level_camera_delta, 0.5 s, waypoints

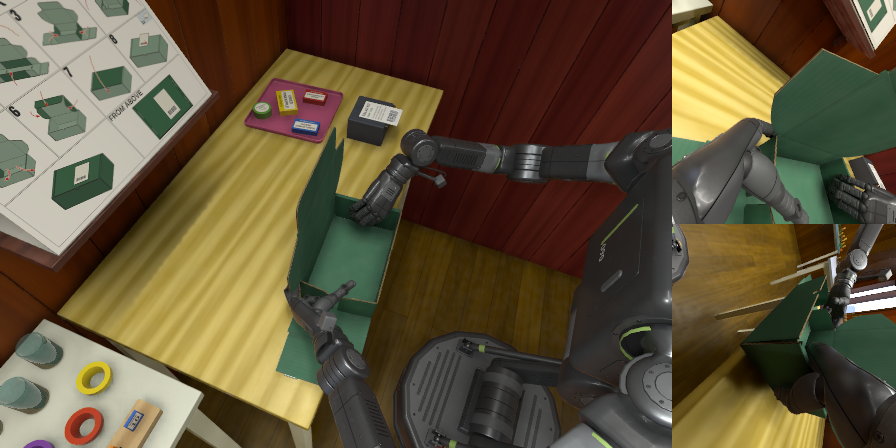R 100 824 621, -51 84 21, -27 7 -96, 4, tips 15 40 123, 21 59 124, 4 59 124, -12 58 121, -27 57 109. L -3 772 407, 30 23 92, 94 -26 -24, 96, tips 12 20 120, 23 -104 125, 5 -104 125, -10 -41 66, -21 -39 59. Base. Camera 852, 3 81 58, 100 -4 0

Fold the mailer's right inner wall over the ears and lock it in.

R501485500500500500509t500494501i500506500m500506500r500506500l500506500 L482494435495502511469t503466505i501501500m501525500r500500500l501500499
